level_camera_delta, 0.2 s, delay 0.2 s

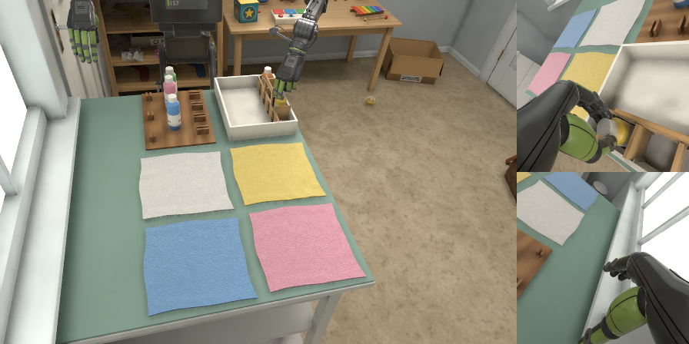R -455 620 1128, 0 100 0, 18 0 -98, 96, tips 15 -12 123, 21 106 124, 4 106 125, -13 107 122, -28 104 102. L 137 770 1176, 0 100 0, 42 0 91, 21, tips 15 -27 124, 24 -63 125, 7 -63 125, -10 -43 56, -22 -42 50. Base. Camera 1682, 5 70 71, 100 -7 0

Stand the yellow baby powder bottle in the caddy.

R500500500500500500500t500500500 L500502500500500500519t500508500i500489500m500489500r500503505l500502505 B500500500
